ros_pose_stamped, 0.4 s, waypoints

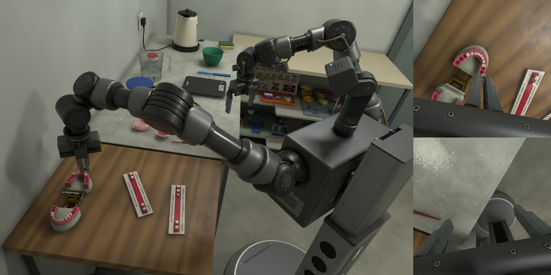R 453 61 121, 0 0 -100, 0 -100 0, 110. L 438 695 86, 0 0 -100, -23 -97 0, 7. Base. Camera -296 838 774, 61 -51 -61, -58 -81 10
right_pose: {position: {x: 0.4529, y: 0.0606, z: 0.1208}, orientation: {x: 1.000, y: 0.000, z: 0.000, w: 0.000}}
right_gripper: {position: 0.1100}
left_pose: {position: {x: 0.4377, y: 0.6946, z: 0.0862}, orientation: {x: 0.993, y: -0.118, z: 0.002, w: 0.001}}
left_gripper: {position: 0.0066}
base: {forward: 0.0000, left: 0.0000, turn_left: 0.000}

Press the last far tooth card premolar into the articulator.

right_pose: {position: {x: 0.4528, y: 0.0603, z: 0.1208}, orientation: {x: 1.000, y: 0.000, z: 0.000, w: 0.000}}
left_pose: {position: {x: 0.4373, y: 0.6949, z: 0.0655}, orientation: {x: 0.993, y: -0.117, z: 0.002, w: 0.000}}
left_gripper: {position: 0.0040}
